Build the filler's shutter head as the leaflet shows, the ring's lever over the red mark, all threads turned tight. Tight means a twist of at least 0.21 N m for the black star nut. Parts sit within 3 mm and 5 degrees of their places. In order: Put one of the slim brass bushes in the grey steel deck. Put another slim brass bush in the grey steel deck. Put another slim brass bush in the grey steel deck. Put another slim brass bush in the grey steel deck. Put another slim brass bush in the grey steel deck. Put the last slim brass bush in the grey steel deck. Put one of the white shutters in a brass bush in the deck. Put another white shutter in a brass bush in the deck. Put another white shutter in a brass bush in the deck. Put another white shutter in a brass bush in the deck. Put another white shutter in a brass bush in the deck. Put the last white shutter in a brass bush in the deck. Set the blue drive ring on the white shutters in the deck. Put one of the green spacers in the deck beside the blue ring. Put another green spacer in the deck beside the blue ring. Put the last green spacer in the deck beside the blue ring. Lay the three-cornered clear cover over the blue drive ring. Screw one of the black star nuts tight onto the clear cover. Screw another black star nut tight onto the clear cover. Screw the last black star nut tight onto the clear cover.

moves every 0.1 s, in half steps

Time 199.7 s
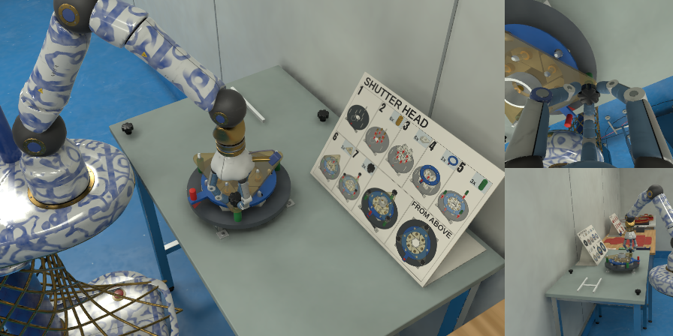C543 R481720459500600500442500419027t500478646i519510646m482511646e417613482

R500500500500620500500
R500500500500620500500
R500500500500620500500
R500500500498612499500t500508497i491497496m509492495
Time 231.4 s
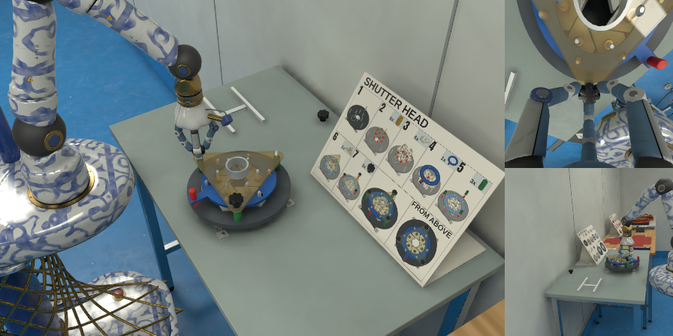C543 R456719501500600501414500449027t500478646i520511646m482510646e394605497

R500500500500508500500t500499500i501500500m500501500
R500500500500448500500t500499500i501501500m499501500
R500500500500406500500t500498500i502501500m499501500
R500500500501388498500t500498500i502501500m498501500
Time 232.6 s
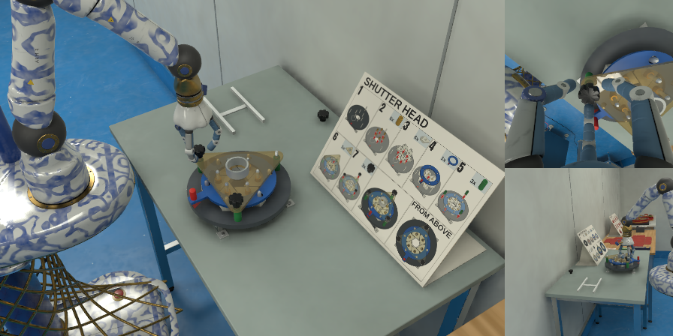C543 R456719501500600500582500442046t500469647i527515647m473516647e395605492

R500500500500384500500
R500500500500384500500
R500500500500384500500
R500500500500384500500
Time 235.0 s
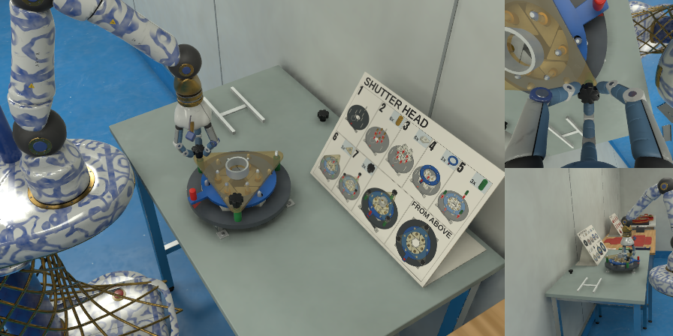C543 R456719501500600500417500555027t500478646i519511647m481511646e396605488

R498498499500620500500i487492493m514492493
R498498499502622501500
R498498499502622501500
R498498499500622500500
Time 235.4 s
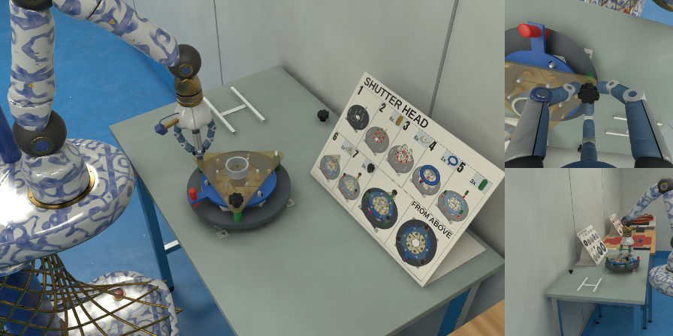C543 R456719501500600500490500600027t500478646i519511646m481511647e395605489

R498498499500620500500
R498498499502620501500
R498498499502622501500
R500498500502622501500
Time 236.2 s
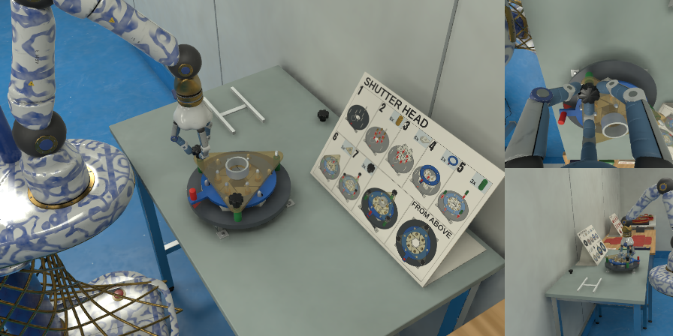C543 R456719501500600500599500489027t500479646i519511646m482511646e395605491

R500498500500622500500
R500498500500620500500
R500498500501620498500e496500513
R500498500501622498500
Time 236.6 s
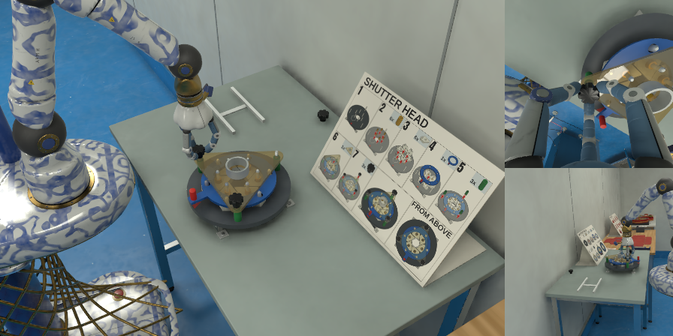C543 R456720501499600500563500422027t500478646i519510646m482511646e395605493

R500498500501622498500
R500498500500622500500
R500498500500620500500
R501498498500620500500i485493493m512491494
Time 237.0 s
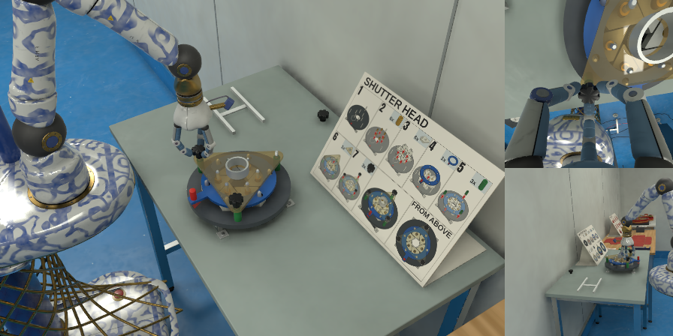C543 R456720501500600500479500402027t500478646i519510647m482511646e394605495

R501498498500622500500
R501498498500622500500
R500498500500612500500t500508497i490494495m510494495
R500498500500566500500t500503499i497498499m504498499
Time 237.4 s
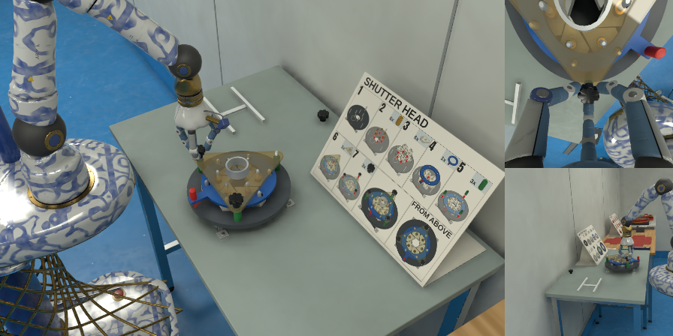C543 R456720501500600500407500462027t500478646i519511646m481510647e394605498

R500498500500508500500t500499500i501500500m500501500
R499498497500448500500t500498500m499500500
R499500497500404500500t500498500i501500500m499501500
R500500500500384500500t500498500i502501500m498501500
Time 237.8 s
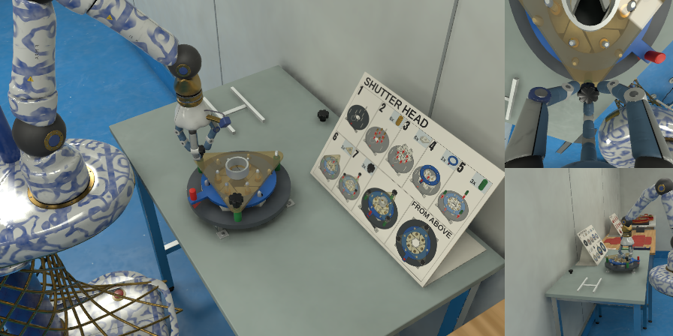C543 R456719501500600500421500439032t500475647i520512647m479511647e394605497

R500500500498378499500t500495500i505503500m495503500
R500500500500380500500t500494500i506504500m494504500
R500500500500380500500
R500500500500380500500
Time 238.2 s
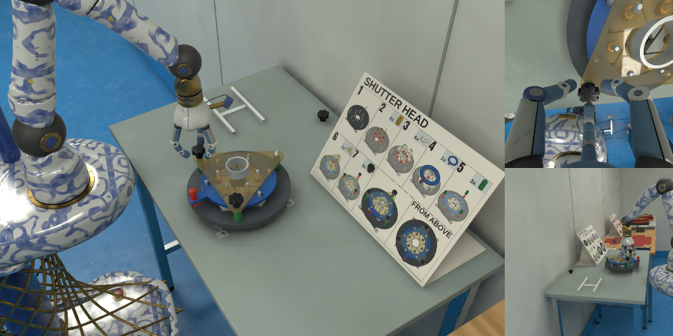C543 R456720501500600500487500401043t500470647i525515647m475514647e394605494

R500498500500380500500
R500498500500380500500
R500500500500380500500
R500500500500380500500
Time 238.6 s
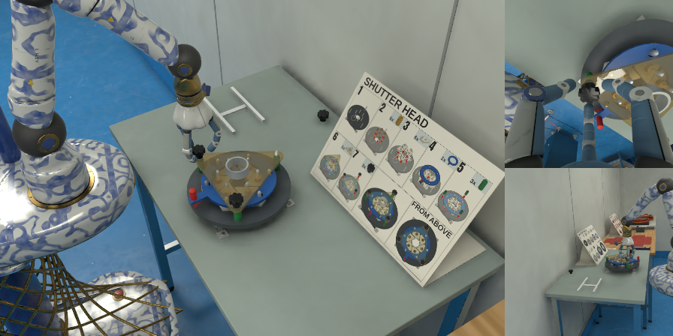C543 R456719501500600500576500435046t500469647i527516647m473516647e395605492

R500500500500380500500
R500500500500382500500
R500500500500380500500
R500500500498380499500
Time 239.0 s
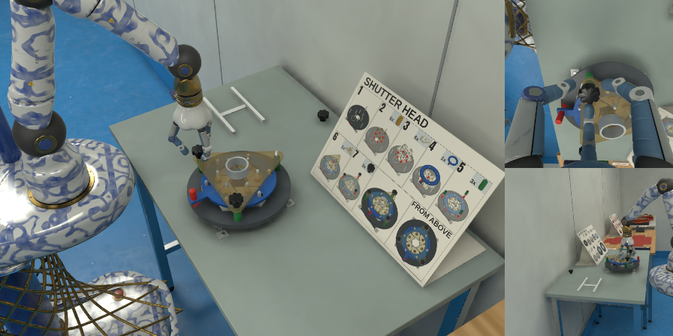C543 R456720501500600500599500517046t500469647i527516647m473516647e395605490

R501500498498380499500
R500498500500380500500
R500498500500380500500
R500500500500380500500
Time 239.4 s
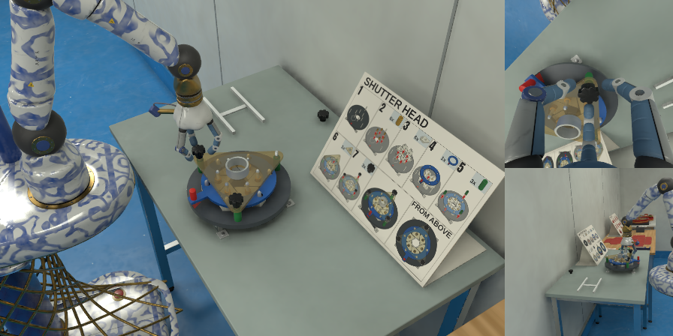C543 R456719501500600500549500587046t500469647i527516647m473516647e395604489

R500500500498380499500
R500500500498380499500
R500500500500380500500t500504500i497498500m504498500
R500500500500380500500t500506500i495497500m506497500
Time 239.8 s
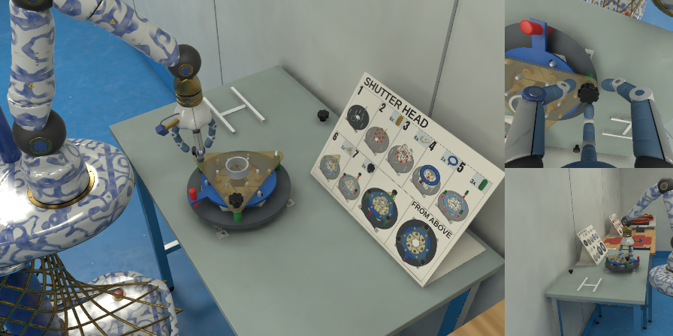C543 R456720501500600500474500597046t500469647i527516647m473516647e396604488

R500500500500380500500t500506500m506497500
R500498500498382499500t500506500i495497500m506496500
R500498500498390499500t500506500i495497500m506496500e497500503
R500500500500430500500t500506499i495497499m506496499
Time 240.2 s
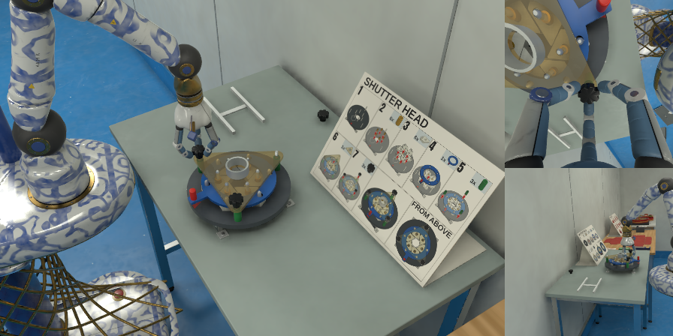C543 R456719501500600500406500534030t500477647i520512647m480511648e396604487

R500500500500474500500t500502499i499499499m503499498
Rt500506497i494496497m508496496
Rt500510496i489493495m514493494
R498500499500508500500t500513495i485491493m517491492
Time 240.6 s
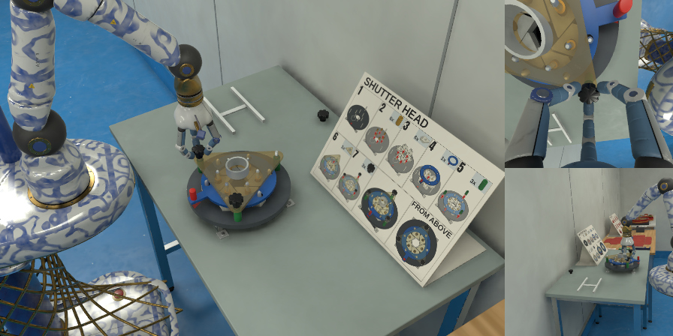C543 R456720501500600500403500522028t500478647i519511647m481511647e396605487

R498500499500548500500t500512495
R500498500502594501500
R500498500502616501500
R500500500500620500500i486493493
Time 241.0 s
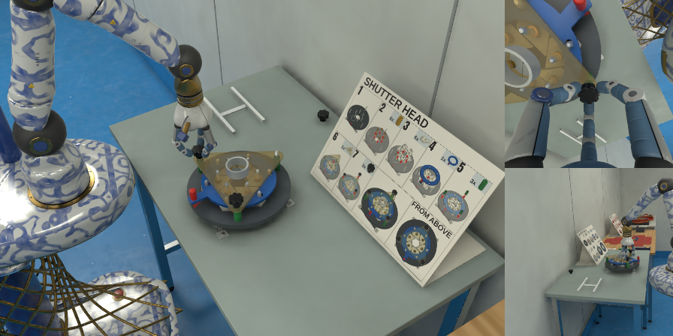C543 R456720501500600500430500571027t500479647i519510646m481511647e396605488

R498500499500622500500
R498498499500622500500
R500498500500622500500
R500500500502622501500
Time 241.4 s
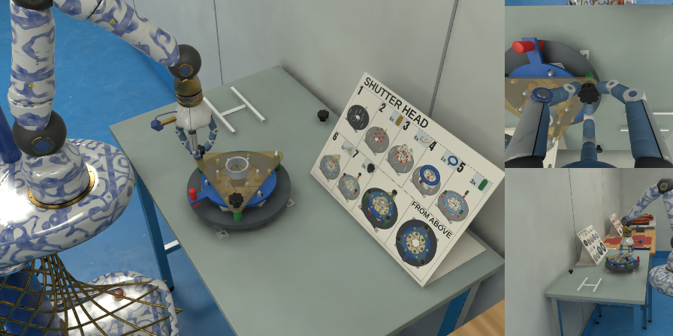C543 R456720501500600500512500599027t500479647i519510646m481511647e395605489

R500500500502620501500
R500498500500620500500m515490492
R500498500500622500500
R500500500502622501500
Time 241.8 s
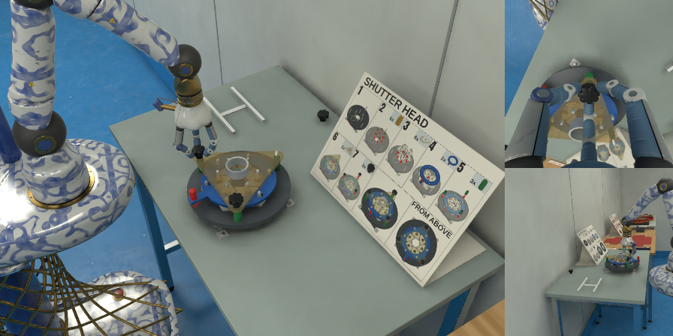C543 R456720501500600500584500554027t500479647i519511646m481511647e395605490

R500500500502622501500
R500498500500620500500
R498498499500622500500
R498500499500622500500i485494493m515489492
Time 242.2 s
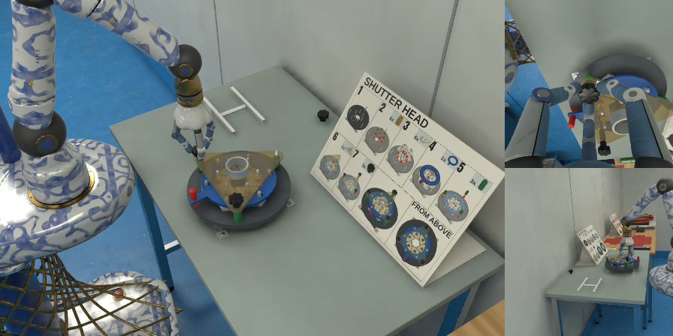C543 R456720501500600500595500468027t500479646i519511646m481511647e395605492

R500498500500622500500
R500498500500620500500
R500500500501620498500
R498498499501622498500
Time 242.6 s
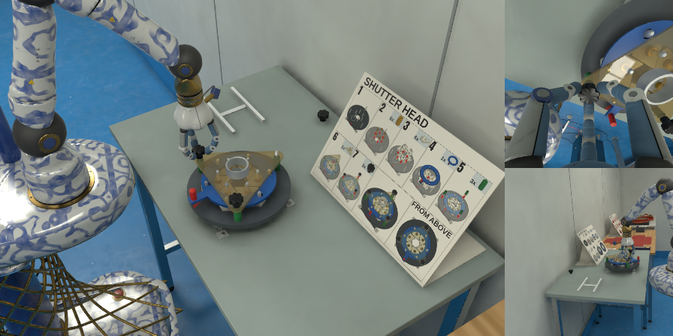C543 R456720501500600500535500406027t500479646i519511646m481511647e395605493

R498498499500622500500e495500515
R501500498502622501500
R500498500500620500500
R498498499500620500500
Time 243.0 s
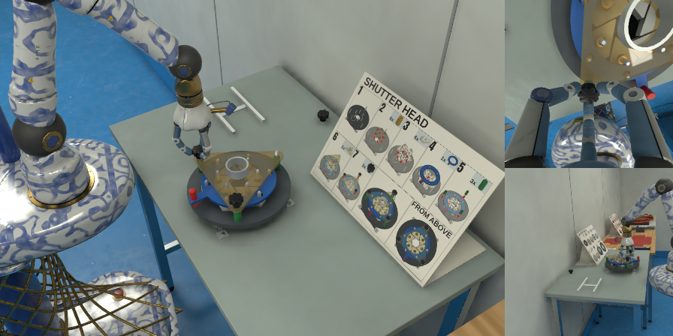C543 R456720501500600500449500414027t500479647i519511646m481510647e394605496

R498500499500622500500
R498498499500612500500t500509496i489495495m511492494
R500498500500566500500t500503499i496498499m504497499
R500498500500508500500t500499500i500501500m500501500
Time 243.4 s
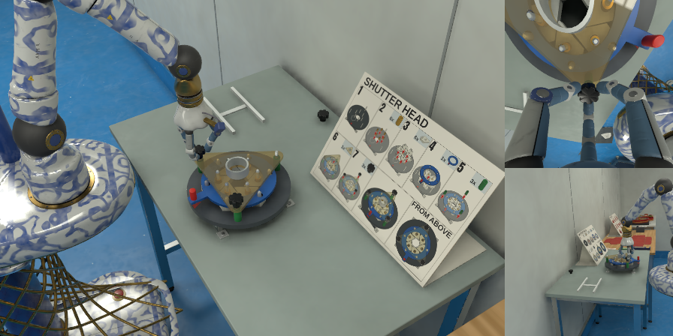C543 R456720501500600500404500470028t500478647i519511646m481510647e394605498

R500498500500448500500i501501500m499501500
R500500500498404499500t500499500i502501500m499501500
R500500500498384499500t500498500i502501500m498501500
R498500499500380500500t500495500i505502500m495503500
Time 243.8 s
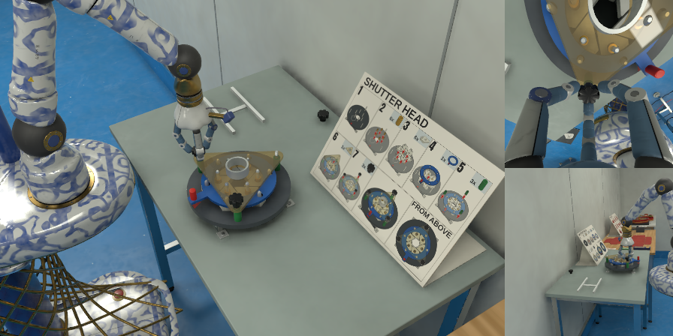C543 R456720501500600500436500423033t500476647i521512647m479512648e394605496

R500500500500380500500t500492499i506503500m494504499
R501500498500380500500t500495500
R500498500500380500500
R500498500500380500500
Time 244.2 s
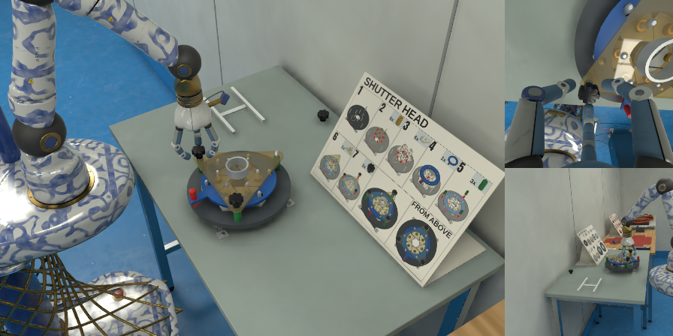C543 R456720501500600500519500402046t500469647i527515647m473515647e394605494

R500500500500380500500
R500500500500380500500
R500500500500380500500
R501500498498380499500
